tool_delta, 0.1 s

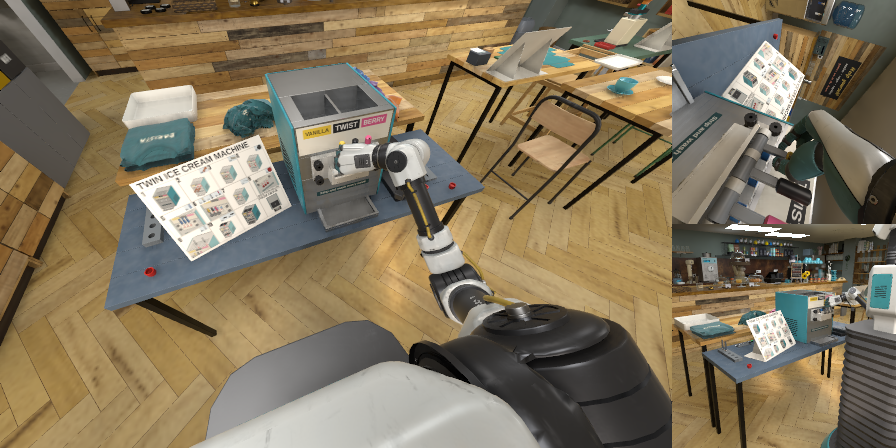R 21 426 556, -33 44 84, -93 4 -38, 5, tips 15 32 125, 16 59 125, 6 45 63, -10 43 56, -22 42 51. Base. Head -20 52. Camera 1450, 1 80 60, 100 -1 0

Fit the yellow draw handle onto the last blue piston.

R500500498500500500507t500495500i500506500m500497504r500498505l501497503 B500500500
